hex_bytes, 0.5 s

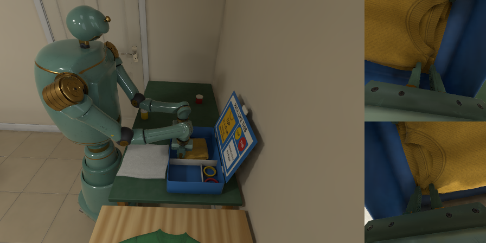R 36 809 772, -3 99 12, 100 3 -4, 19. L 36 806 914, -2 100 -9, -100 -2 -1, 19. Base. Camera 1597, 3 59 80, 100 -5 0

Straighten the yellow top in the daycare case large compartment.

80B7877B1800800800D3B8018887B87F380A7FFD2E800800800
